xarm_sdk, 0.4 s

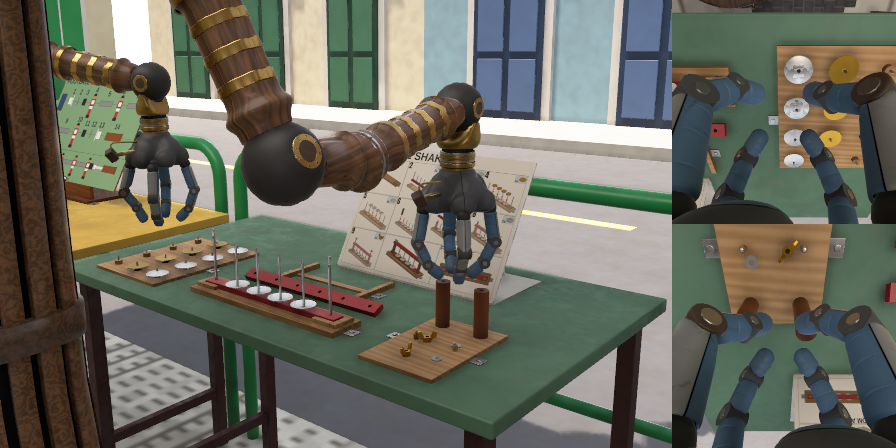R 537 -421 113, 0 0 -100, 71 70 0, 39, tips 0 -30 179, 29 0 179, 0 29 179, -29 0 179. L 392 238 146, 1 0 -100, -70 71 -1, 59, tips 0 39 179, 39 0 179, 0 -39 179, -40 0 179. Base. Camera -557 -1135 520, 72 65 -24, 67 -74 -2
right.set_servo_cartesian([536.7, -421.4, 113.2, -180.0, 0.0, 134.5])
right.set_gripper_position(172)
right.move_thumb(0.0, -29.7, 178.8)
right.move_index(29.3, 0.0, 178.6)
right.move_middle(0.0, 29.4, 178.6)
right.move_ring(-29.3, 0.0, 178.6)
left.set_servo_cartesian([392.2, 238.4, 145.6, -179.6, 0.1, -135.3])
left.set_gripper_position(257)
left.move_thumb(0.0, 39.4, 178.9)
left.move_index(39.2, 0.1, 178.6)
left.move_middle(-0.2, -39.4, 179.1)
left.move_ring(-39.6, 0.0, 178.5)
base.move(0.0, 0.0, 0.0)

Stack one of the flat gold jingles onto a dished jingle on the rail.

right.set_servo_cartesian([536.7, -421.3, 113.3, -180.0, 0.0, 134.5])
right.set_gripper_position(173)
right.move_thumb(0.0, -29.5, 178.7)
right.move_index(29.6, 0.0, 178.5)
right.move_middle(0.0, 29.7, 178.5)
right.move_ring(-29.6, 0.0, 178.5)
left.set_servo_cartesian([387.2, 318.7, 82.4, -179.9, 0.1, -135.3])
left.move_index(39.1, 0.0, 178.5)
left.move_middle(-0.2, -39.3, 179.1)
left.move_ring(-39.7, 0.0, 178.5)
base.move(0.0, -0.1, 0.0)
